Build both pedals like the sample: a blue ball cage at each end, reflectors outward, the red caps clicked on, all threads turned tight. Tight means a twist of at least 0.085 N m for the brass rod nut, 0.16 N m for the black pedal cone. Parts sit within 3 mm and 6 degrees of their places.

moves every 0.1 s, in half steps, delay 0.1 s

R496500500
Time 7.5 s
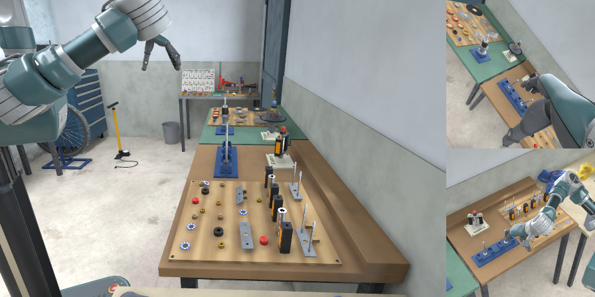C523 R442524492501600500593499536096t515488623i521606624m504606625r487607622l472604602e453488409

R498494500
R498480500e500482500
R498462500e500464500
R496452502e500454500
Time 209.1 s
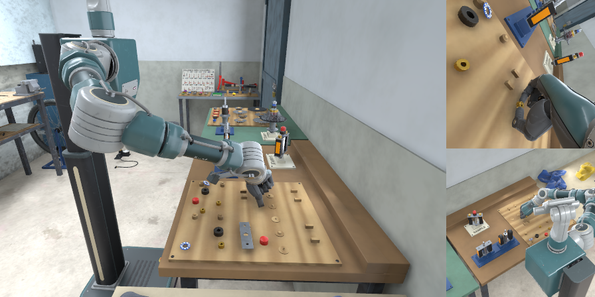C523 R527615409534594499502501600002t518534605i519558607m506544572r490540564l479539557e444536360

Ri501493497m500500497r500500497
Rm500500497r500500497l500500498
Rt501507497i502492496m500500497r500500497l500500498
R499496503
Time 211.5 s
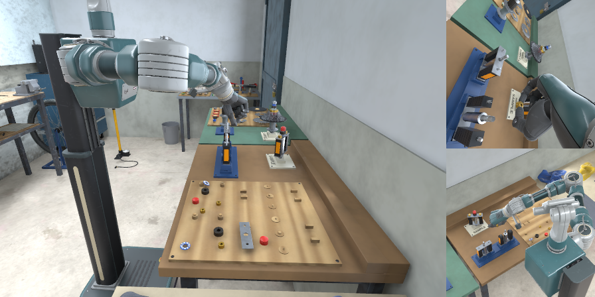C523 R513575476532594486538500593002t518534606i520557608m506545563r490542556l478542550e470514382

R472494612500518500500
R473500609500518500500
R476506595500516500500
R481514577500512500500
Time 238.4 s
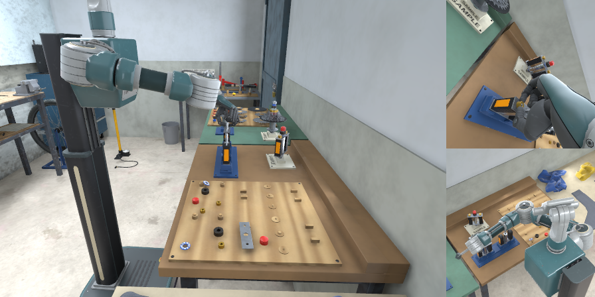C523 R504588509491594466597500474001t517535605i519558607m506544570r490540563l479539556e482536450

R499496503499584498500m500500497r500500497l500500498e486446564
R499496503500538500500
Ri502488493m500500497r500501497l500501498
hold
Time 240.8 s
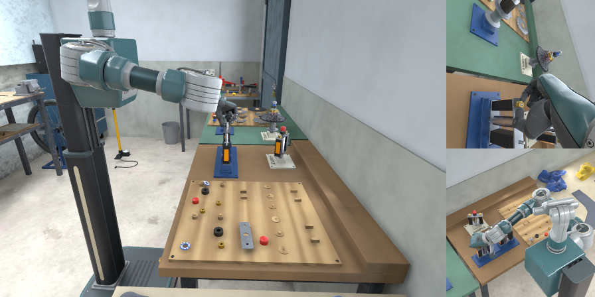C523 R505588510528594478562500579002t517535607i518560609m506543574r490540566l479539559e484534419

R498502505500614500500t501505496i501493495m500500497r500500497l500500498e497532612
R497500503499622498500t502510494i502490494
R496498502497620499500t502511494m500500497r500500497l501500497e484516613
R495500503498616501500t502512494i502490495m500500497r500500497e492454603
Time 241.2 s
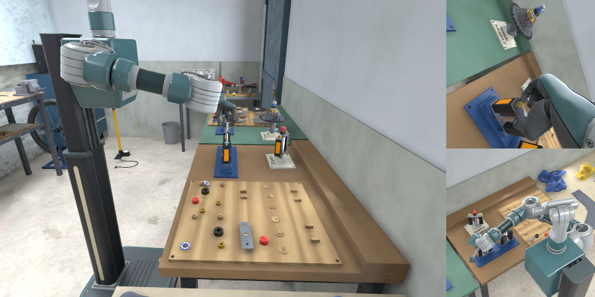C523 R504588510507594466598500519002t517534606i519558607m506543572r490540564l479539558e483540439

R495500503497614499500m500500497r500500497l501501497e495408599
R498498501497618499500m500500497r500500497e488404594
R499496503497592499500m500500497r500500497l500500498e484438569
R499496503500548500500m500500497r500501497l500500498
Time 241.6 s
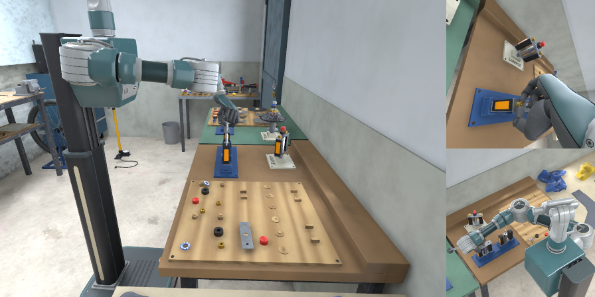C523 R503588510480594471580499441001t517535606i519558608m506543568r490540560l479540555e481527458

hold
Ri502488494m500500497l500501498
Rt502510495i502489494m500501498
R496500502500490500500t501505498i500495497m500500499l500500499
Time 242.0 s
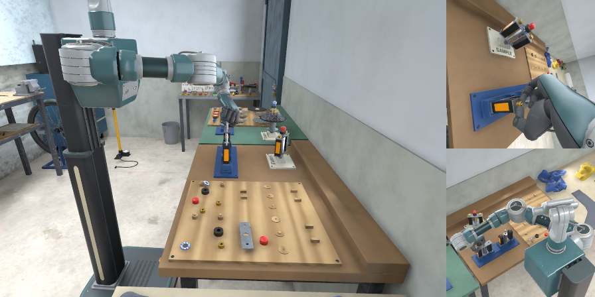C523 R503588510475594476566498425001t517535606i519558608m506543565r490541558l479540552e480524462

R498500501500474500500t499500500i499500500m500500502l500499501e505502487
R498500501501444502500t499499500i499501500e512514468
R500500500501412502500t500498500i500502500e516538440
R499500498502392499500t500497500i500502499e518548419
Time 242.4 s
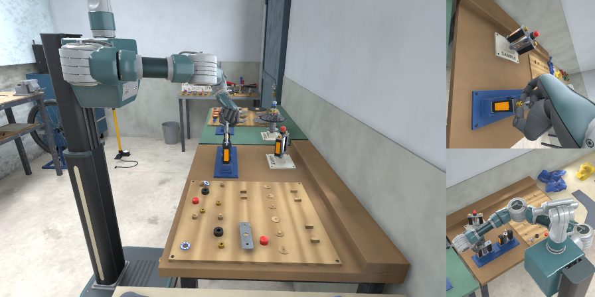C523 R503588510480594471580499439003t517534606i519560609m506544565r490541557l478540552e481524459

R499500498502386499500t500497501e515546403
R497500499502386499500t500498500i499502500e508554393
R499500498500386500500e503542386
R499500498500384500500t500501499m500500502r500500502l501500502
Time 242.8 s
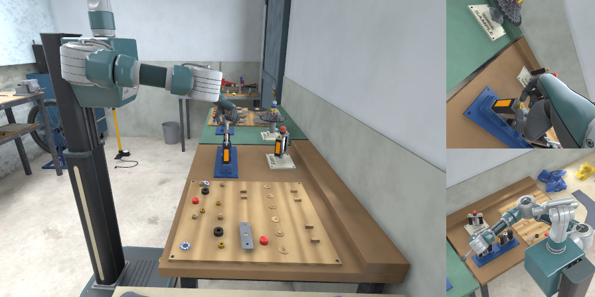C523 R504588510505594465599500514007t517531607i519562608m506544566r490541557l478540553e484534441

R497498499500384500500m500499504r500499504l500500503
R497498499502414499500
R498500501503458501500m500500502e498484457
Rm500500503r500500502l501500502
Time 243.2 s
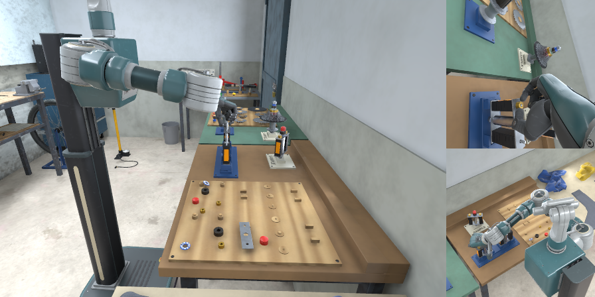C523 R505588510528593477562500578006t517532606i518563608m506543569r491540561l478539555e484534419

R499500503t500500501m500501503l501499502
Ri500499500m500501504r500500504l501500504
R498500501500504500500t500505501i500495500l500500503
R498500501500510500500t500505500
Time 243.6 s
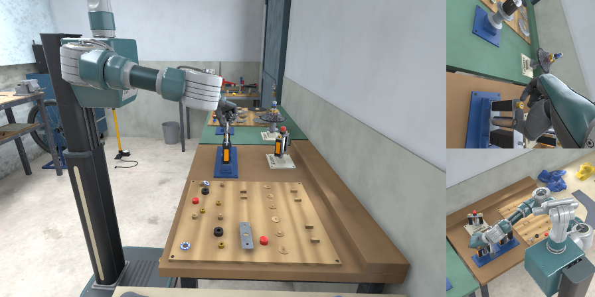C523 R505588510528594479558500581007t517532606i518563608m506544573r491540564l479539558e484533418

R497502503500540500500i500495500
R499502503500582500500t501500498i501497498
R498502505497612499500t501505496i501493496m500500498r499501498l500500498e498530611
R497500503497622499500t502510494i502490494m500500497r500500497l501500497
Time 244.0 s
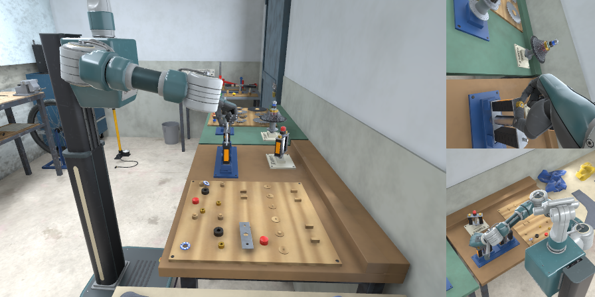C523 R505588510521594473579500561002t517534607i518559608m506544574r491540566l479539560e484536426

R496498502497620499500m500500497r500500497e483526611
R495500503498616501500t502512494i502490494m500500497r500500497l501501497e491468604
R495500503497614499500m500500497r500500497e496412601
R496498502497618499500m500500497r500500497l500500498e491400595
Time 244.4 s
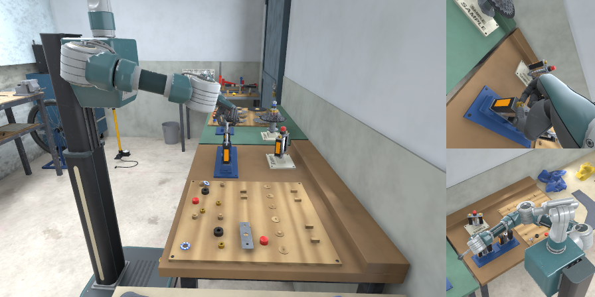C523 R504588509494594466598500482001t517535606i518558607m506544570r490540562l479539556e482538448

R497496503499600498500m500500497r500500497l500500498e484430576
R499496503500556500500
R498496501500518500500i502489494m500500497r500501498l500501498
hold
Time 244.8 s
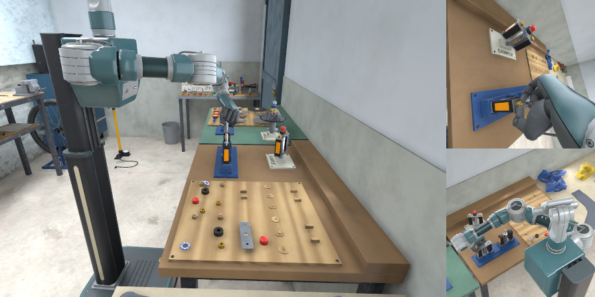C523 R503588510476594476567498426001t517536606i518559608m506544567r490540559l479540554e480524462

R496498502t501510495m500500497r499501498l500501498
R498498501500494500500t501506497i502493496m500500499r500500499l500500499
R498498501500478500500t500501500i500499500m500500501r500499501l500500501
R500500500500452500500t500499500i500501500m500500502e510512473
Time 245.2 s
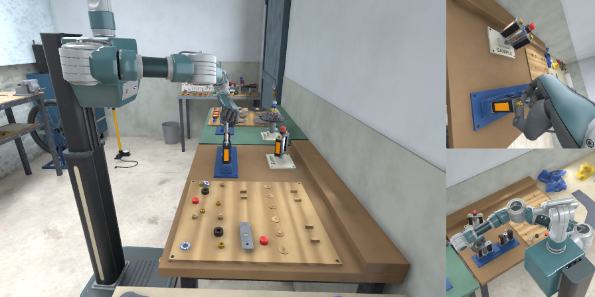C523 R503588510475594475567498426001t518535606i518559608m506544564r490541557l478541552e480524462

R500500500501418502500t500498500i499502500r500500501e516534444
R499500498501396502500t500498500i500502499e518550419
R499500498502386499500t500498501e516544407
R497500499502384499500t500498500e509556395
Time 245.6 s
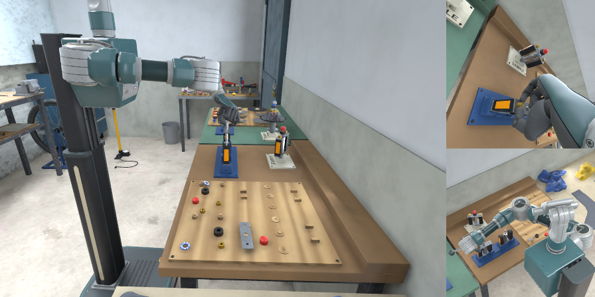C523 R504588510490593466595500470004t518533606i518561608m506544565r490540558l478541553e483529452

R497498499502384499500e503546388
R498500496502386499500t500500499i500501500m500500501r500500501l500499501
R499500498500386500500m500500505r500500503l500500502
R497500499500406500500l500500502
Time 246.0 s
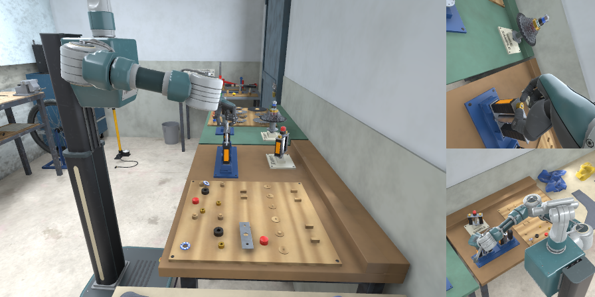C523 R505588510518594469587500549007t518532606i518562608m506544566r490541558l478541553e484536430

R498498501502448499500m500500504r500500503
R498500501m500500503r500500504l500500502
Rt500499501m500500503r500500504
Rr500500502l500500502
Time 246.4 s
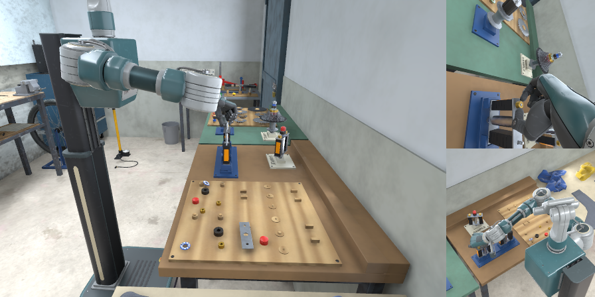C523 R505588510529593479558500581007t518532606i518563608m506544571r490540563l478541556e484533418

R497500503501502502500t500505500i500495500m500500502r500500502l501498503
R497502503499508503500t500505500
R497502503498532501500i501495500l501499502
R499502503498574501500t500499499i500498499e504516571
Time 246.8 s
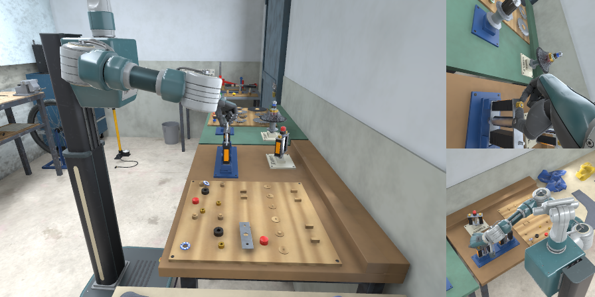C523 R505588510528594479560500580003t518534607i518560608m506543574r490540566l479539559e484534418

R497502503500608500500t501504497i501495497m500500498r500500498l500501499
R497500503497620499500t502509495i502491495m500500497r500500497l500500497
R496500502497620499500t502511495i502491495m500500497l501500497e484528613
R496500502497616499500t502512494i502490494m500500497r500500497l501500497e490478606
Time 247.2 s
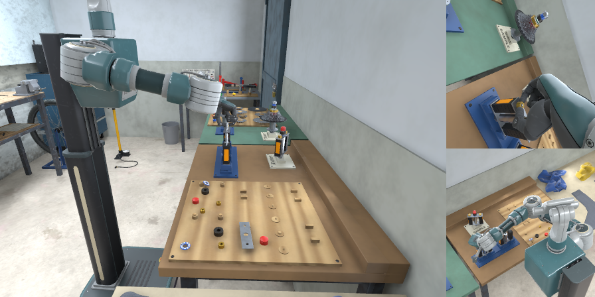C523 R504588510509594467596500527002t517534606i519558607m506544572r491540564l479539558e483539436

R496500502497614499500i501489494m500500497r500500497e497418603
R497498503497618499500m500500497l500500498e492400596
R498496501497608499500m500500497r499500497l500500498e484424580
R499496503500566500500
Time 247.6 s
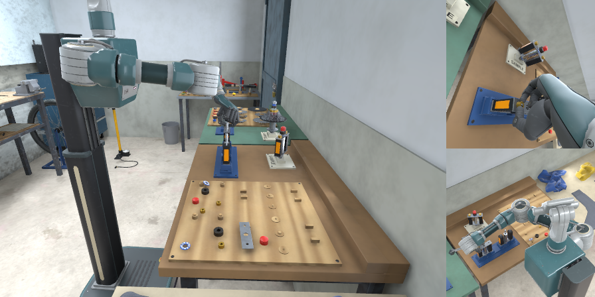C523 R503588510482594470585499447001t518535606i518558607m507544568r491540561l479539555e482528457

Rm500500497r500501497l500501498e494484516
R496498502
hold
Rt501510495m500501498r499501498l500501499
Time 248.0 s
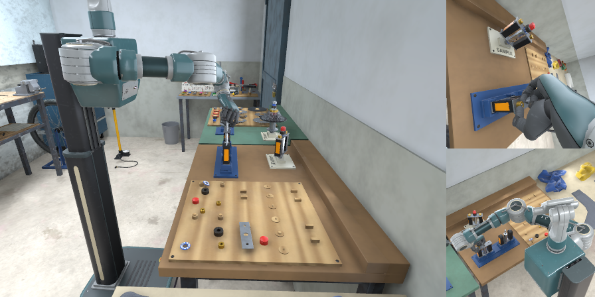C523 R503588510475594476566499425001t518536606i518559608m507544565r490541558l479540553e480523462

R498498501500496500500t501507497i502492496m500501499r500501499
R498500501500482500500t500502499i500498499m500500501r500500501l500499500e503506488
R500500500500458500500t500499500i500501500l500499501e509514476
R500500500501424502500t500498500i500502500e515528451
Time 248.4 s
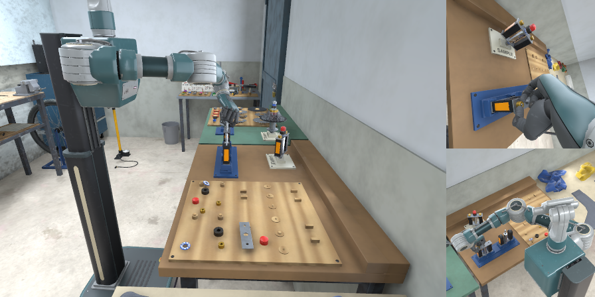C523 R503588510476594475570499429001t518535606i518559608m507544564r490541557l478541552e480523462

R499500498501398502500t500497501i500502500e518546424
R499500498502386499500t500497501i500502500e517544408
R497500499502386499500t500498500e510552398
R497500499502386499500e504552388
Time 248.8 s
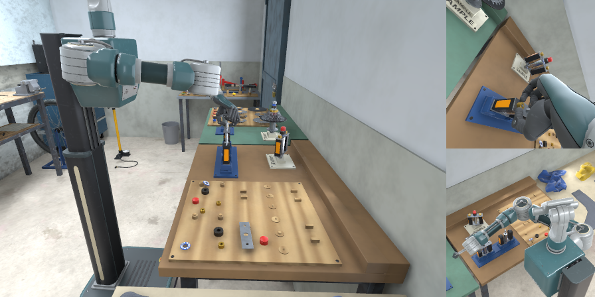C523 R504588510495594465599500486006t518532607i518561608m507544565r490541558l478540553e483531448

R499500498500384500500t500501499i500501500m500500501l501500501
R499500498500384500500i499501500
R497498499502398499500
R497500499502440499500
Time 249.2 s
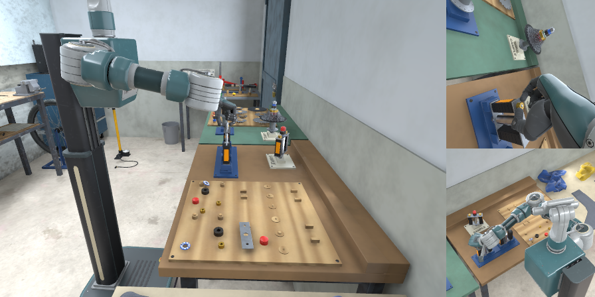C523 R505588510522593472578501563007t518532606i518563608m507544566r490541558l479540553e484535426

R498500501m500499502r500499502l500500501
R497502503501498502500t500499501m500499505l500499502
R499500503501500502500m500500506l501498503
Rm500500505r500500502
